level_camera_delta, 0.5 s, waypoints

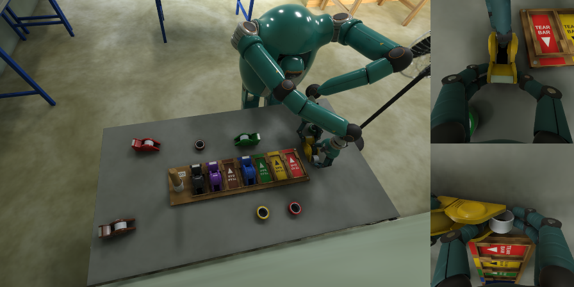R 513 851 412, -10 100 0, 28 3 -96, 39, tips 0 -31 145, 12 25 146, -12 26 146. L 497 840 518, 5 73 -68, -100 0 -8, 38, tips 0 28 145, 12 -28 146, -12 -28 146. Base. Camera 879, 2 87 50, 100 -3 0

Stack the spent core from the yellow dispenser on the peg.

R502450486500500500478t500508499i500493499m500492499 L501502501501500500486t500475491i500520494m500519494 B500500500
